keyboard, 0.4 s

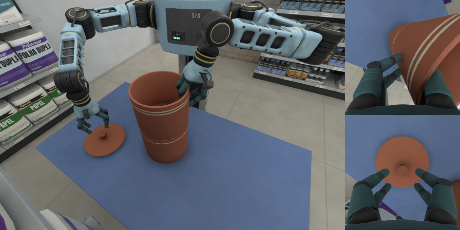R -343 493 426, 0 100 0, 92 0 40, 52, tips 19 -34 131, 19 34 131, -19 34 131, -19 -34 131. L 33 344 401, -30 95 -5, -94 -31 -14, 1, tips 18 10 130, 19 -7 130, -19 -8 130, -19 9 130. Base. Camera 596, -4 72 69, 100 5 0

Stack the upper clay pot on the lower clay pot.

R> a1 L> a1 f2 l1 x1 thumb 0 6 5 index 0 -7 9 middle 0 -6 7 ring 0 6 8
